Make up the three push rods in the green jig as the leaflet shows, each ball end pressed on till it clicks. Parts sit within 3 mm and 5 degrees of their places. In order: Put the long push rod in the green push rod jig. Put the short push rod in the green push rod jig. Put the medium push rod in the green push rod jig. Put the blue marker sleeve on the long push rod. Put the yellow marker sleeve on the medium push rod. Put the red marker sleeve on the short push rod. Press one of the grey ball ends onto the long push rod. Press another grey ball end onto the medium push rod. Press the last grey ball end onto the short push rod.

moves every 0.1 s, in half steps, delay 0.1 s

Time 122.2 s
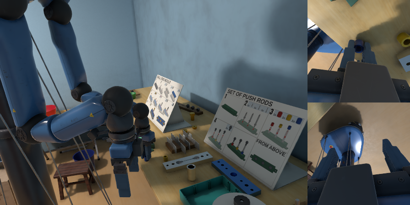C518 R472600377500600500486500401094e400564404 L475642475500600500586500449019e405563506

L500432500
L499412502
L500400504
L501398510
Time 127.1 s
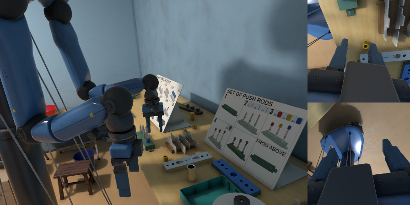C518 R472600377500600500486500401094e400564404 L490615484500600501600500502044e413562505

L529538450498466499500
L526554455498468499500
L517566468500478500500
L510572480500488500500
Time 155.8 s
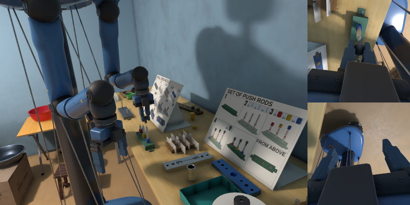C518 R456600403500600500446500416094e402564457 L477608505500600500406500466019e432562570

hold
L500510502500502500500
L500520502
L500524502
L500522502
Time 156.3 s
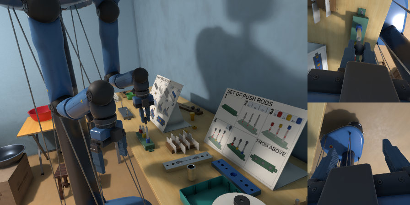C518 R455600403500600500446500416094e402564457 L477610506500600500406500467019e432562570

L500518500
L498518500
L500518500498500500500
L500520502
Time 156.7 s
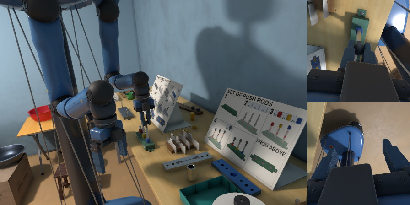C518 R455599403500600500446500416094e402564457 L477614505500600500406500467020e431562571

hold
hold
hold
L500514502
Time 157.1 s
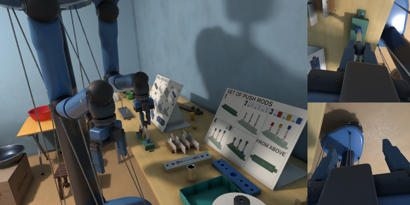C518 R455600403500600500446500416094e402564457 L477614506500600500406500467020e431562571

L500508502
L500504502
L500502500502500500525
L500500500
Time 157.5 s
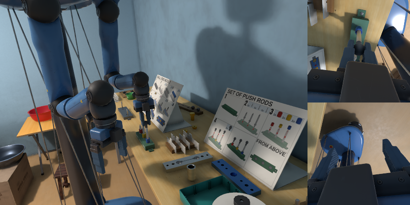C518 R455600403500600500446500416094e402564457 L477614506500600500406500467021e431562571

L500498502
L500480502
L500458500
L504440500500498500500
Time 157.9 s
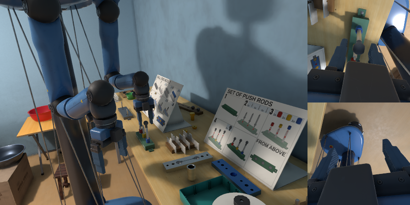C518 R456600403500600500446500416094e402564457 L477612506500600500406500467046e431562570

L512436503
L533454514500496502500
L555476527500494502500
L576492538500494500500
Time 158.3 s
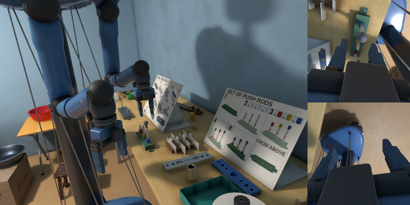C518 R455599403500600500446500416094e402564457 L482600508499600500407499465046e432563565

L589498545502494498500
L597500548502492498500
L599502546500492500500
L599502548500494500500
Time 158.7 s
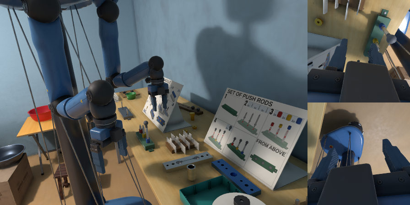C518 R455599403500600500446500416094e402564457 L502599518499600500409499459046e439564557

L597500548502494498500
L597500548502494498500
L599502548502492498500
L599502548502492498500
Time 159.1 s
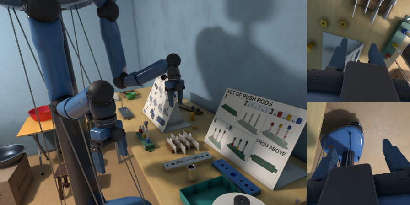C518 R456600403500600500446500416094e402564457 L521599528499600500410499456046e449563553

L597500548500494498500
L592500554500494498500
L587500565502492498500
L575500578502492498500
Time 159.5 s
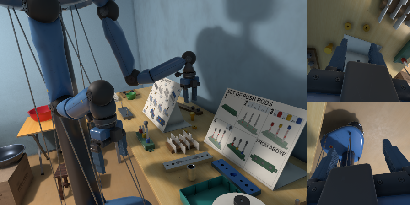C518 R456600403500600500446500416094e402564457 L542599540499600500413499451046e466561552

L562500586500492498500
L545500596500492498500
L528498604500492500500
L513500606500492500500
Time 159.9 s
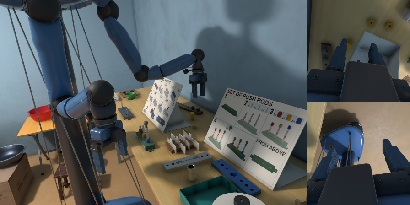C518 R456600403500600500446500416094e402564457 L555599559499600500416499446046e477557556

L505500607502492498500
L499500607502492498500
L497498606502492500500
L497498606502492500500
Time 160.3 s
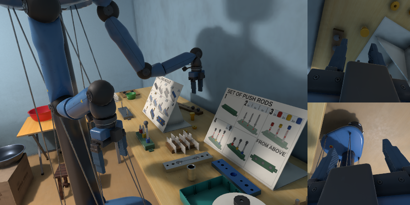C518 R456600403500600500446500416094e402564457 L556599583500600500420500440046e480555565

L497502606500492500500
L498510602500492500500
L498524595502494498500
L497546570502496498500
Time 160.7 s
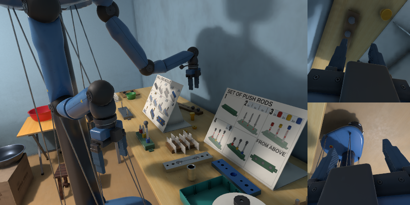C518 R456600403500600500446500416094e402564457 L555600606499600499423499436046e483552574

L499564544
L499572522502498500500
L499574508
L500574498
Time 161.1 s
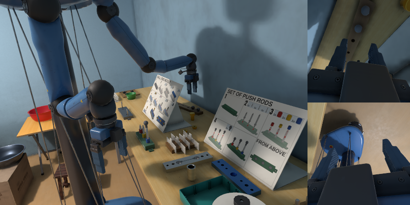C518 R455599403500600500446500416094e402564457 L555615618499600500425499434046e486549580

L500572498
L500558498
L500538500
L500520500
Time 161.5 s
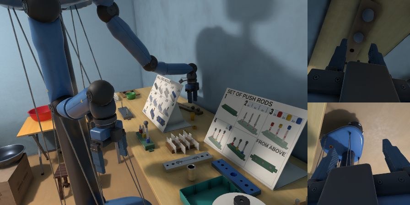C518 R456600403500600500446500416094e402564457 L555628618499600500425500434046e488547581

hold
hold
hold
L500504498498506500500
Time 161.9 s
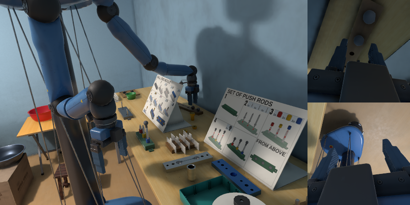C518 R456600403500600500446500416094e402564457 L555631618499600501425500434046e489547581

L500508500498512500500
L500512502500516500500
L500518500500520500496
L500522498500520500500
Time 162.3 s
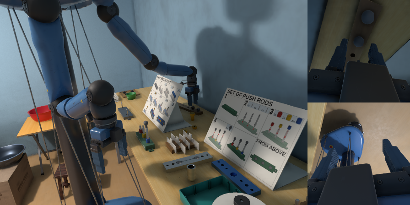C518 R456600403500600500446500416094e402564457 L555633618499600500420500440046e489546582

L500522500500516498495
L502524500
L500524500500502500495
L500514500500500500495
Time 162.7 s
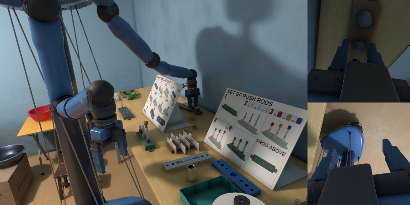C518 R456600403500600500446500416094e402564457 L555638618500600500414500449041e492543583

L500502500500500500496
hold
L498500500500500500495
L498500500
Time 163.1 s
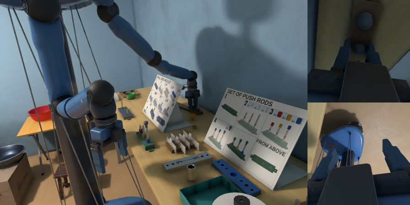C518 R456600403500600500446500416094e402564457 L555640618500600500414500450029e494542584

L500498500500500500495
hold
L500500500500500500495
hold
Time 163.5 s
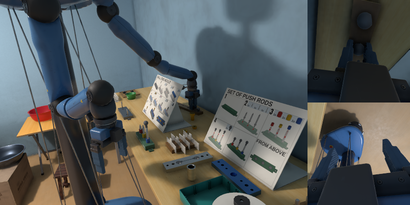C518 R456600403500600500446500416094e402564457 L555640618500600500414500450021e494542584

L500500500500500500495
hold
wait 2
L500500500500500500495
hold
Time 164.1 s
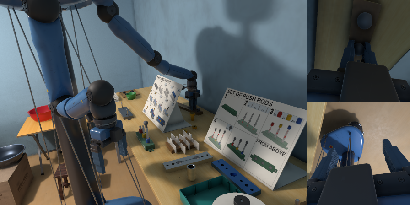C518 R456600403500600500446500416094e402564457 L555640618500600500414500450020e494542584

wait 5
L500480500500500500490
L500456500
L498428500
L498406500
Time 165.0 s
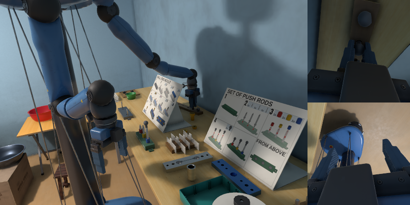C518 R456600403500600500446500416094e402564457 L555635618500600500414500450020e491545582

L498396500498500500500
L499394496
L499400478500502500500
L501414456
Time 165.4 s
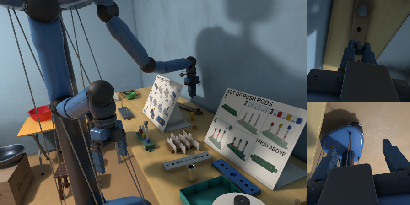C518 R455600403500600500446500416094e402564457 L555613617501600500414500450019e484550579

L503442430500502502500
L504468406498504502500
L503486394
L503496390500504500500
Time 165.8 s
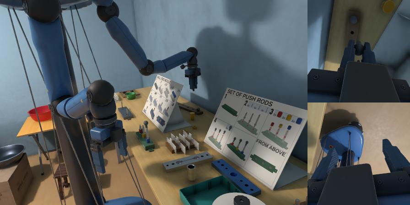C518 R456600403500600500446500416094e402564457 L556599600501600500412500452019e481554570

L501500389500504500500
L503500392498504500500
L501500391
L497498391498504500500
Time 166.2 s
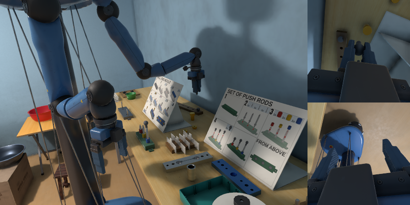C518 R456600403500600500446500416094e402564457 L556599578501600500411501454019e479556563

L485500393
L470500400500504500500
L448498411500504500500
L427498423498504502500
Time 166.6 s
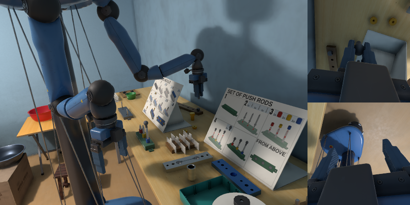C518 R456600403500600500446500416094e402564457 L552599552501600500410501457019e472559554

L411500439498504502500
L403500456500504500500
L397502465500504500500
L395502469498504502500
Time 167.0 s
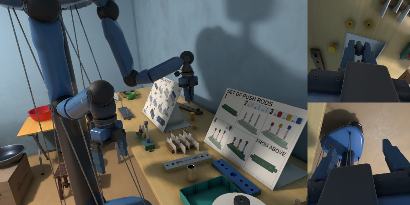C518 R456600403500600500446500416094e402564457 L535599540501600500409501459019e459562553

L395500471498504502500
L395500473500504502500
L395502473500504502500
L395502471500504502500
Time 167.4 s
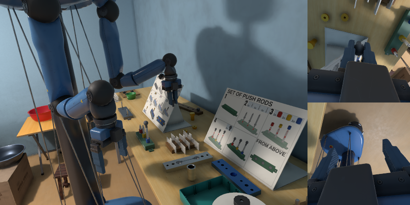C518 R456600403500600500446500416094e402564457 L509599532501600500407501462019e434563558

L395500471500504500500
L395500473498504500500
L398508473498504502500
L406518474
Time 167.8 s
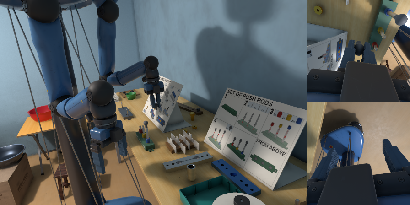C518 R455600403500600500446500416094e402564457 L489599526501600500407501465019e423561567

L428540479500502502500
L453558486
L477556493498502502500
L492542497
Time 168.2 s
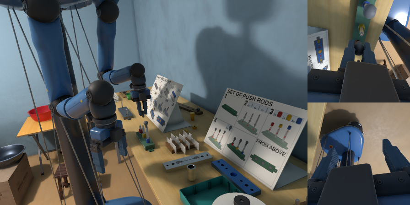C518 R455599403500600500446500416094e402564457 L472609521500600500406500466019e420557581

L498522500
L500506500
L500500500
hold
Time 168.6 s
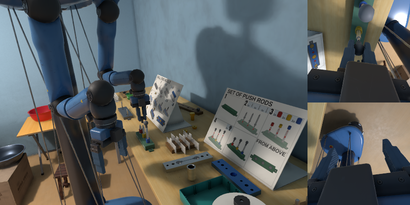C518 R456600403500600500446500416094e402564457 L472613521500600499406500467020e419557581

L500502500
L500510502
L500518502
L500522500
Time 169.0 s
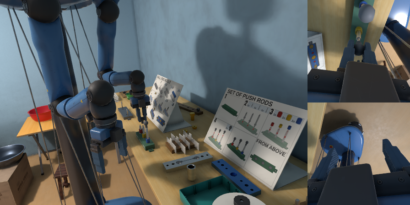C518 R456600403500600500446500416094e402564457 L472615521500600500406500467021e419557581

L500520500
L500518500
L500518500
L500516500
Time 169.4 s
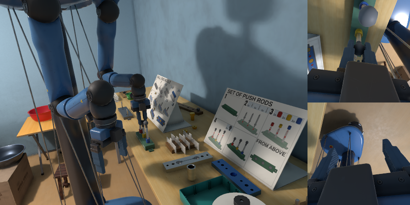C518 R455599403500600500446500416094e402564457 L472619521500600500406500467021e419557581

L500520502
L500520502
hold
L500520502502500500500
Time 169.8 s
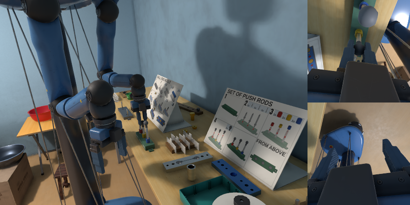C518 R455600403500600500446500416094e402564457 L472619521500600500406500467021e419557581

hold
L500520502
hold
L500514502
L500510502
L500506502
L500502502500500500525
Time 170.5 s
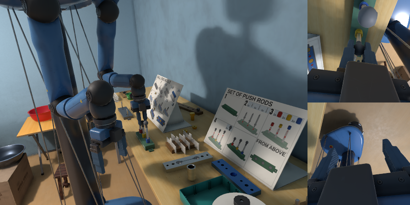C518 R455600403500600500446500416094e402564457 L472619521500600500406500467021e420557581

hold
L500498500
L500480500500500500500
L502458500
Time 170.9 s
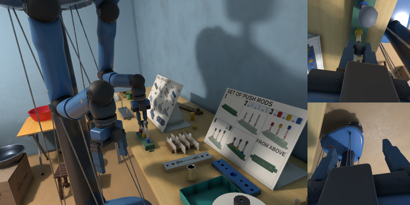C518 R455600403500600500446500416094e402564457 L472619521500600500406500467029e420557581

L502436500500498500500
L506422503500496500500
L523432507500494500500
L547452512500490500500
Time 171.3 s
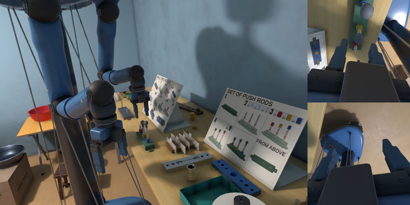C518 R456599403500600500446500416094e402564457 L472606521500600500406500465046e419557581

L574476517500488500500
L594494524502486500500
L604500527502484500500
L605500527500484500500
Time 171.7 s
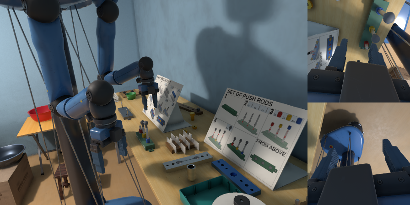C518 R455599403500600500446500416094e402564457 L487599525500600499410500457046e423561568

L604500527500484500500
L604502527502484498500
L604502527502484498500
L604500527502484498500
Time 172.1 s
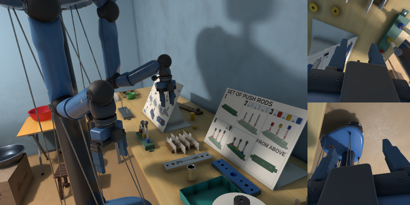C518 R456600403500600500446500416094e402564457 L510599532499600499416499446046e438564557

L605500527500484498500
L605500527500484498500
L605500527502484500500
L604500525502484500500
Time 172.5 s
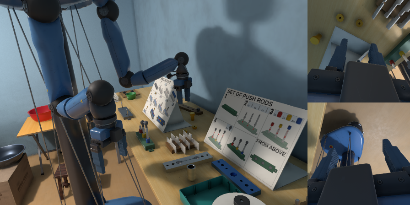C518 R456600403500600500446500416094e402564457 L533600538500600499423499436046e457562552

L598500524500484498500
L588498523500486498500
L567498516500490498500
L543500509500494498500
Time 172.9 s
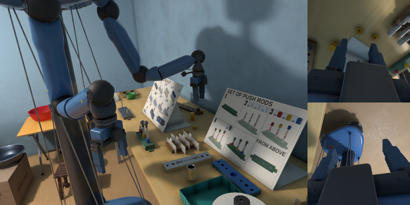C518 R456600403500600500446500416094e402564457 L554600544499600500431499428046e477557552

L520500504
hold
hold
hold
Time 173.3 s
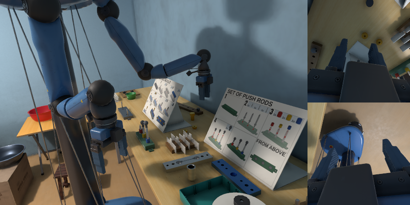C518 R456600403500600500446500416094e402564457 L560599546500600500433500426046e482554552

B500501500
B497505500
B492513500
B486523499
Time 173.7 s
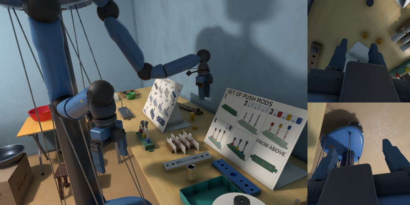C518 R456600403500600500446500416094e402564458 L560599546500600500433500426046e482555553

B481530499
B478533500
B478535500
B480533499
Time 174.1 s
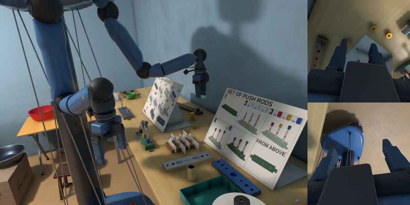C518 R452600417500600500446500416094e399564472 L557600560500600500433500426046e478555567

B483528499
B487521499
B492513499
hold
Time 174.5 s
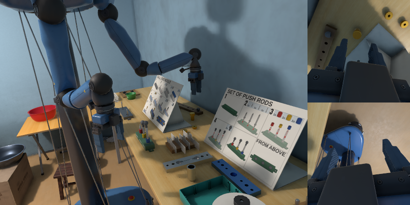C518 R449599433500600499446499416094e395564488 L554600576500600500432500426046e475555583

hold
hold
hold
hold
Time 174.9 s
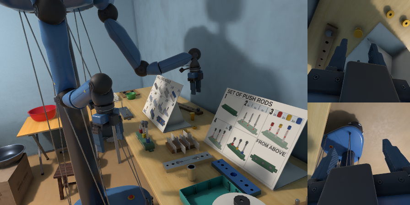C518 R449600433500600500446500416094e395564488 L554599575500600500432500426046e475555583

hold
hold
hold
hold
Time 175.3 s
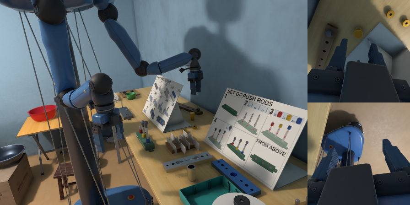C518 R449599433500600500446500416094e395564488 L554600576500600500432500426046e475555583

L504500515
L510500535
L515504560
L519510575
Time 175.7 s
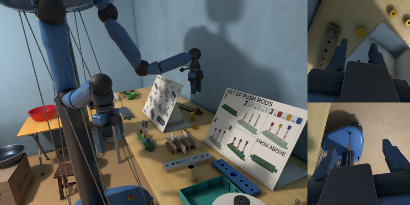C518 R449600433500600500446500416094e395564488 L555600579500600500432500426046e476554584

L521522579
L519536575
L517548562
L514556548
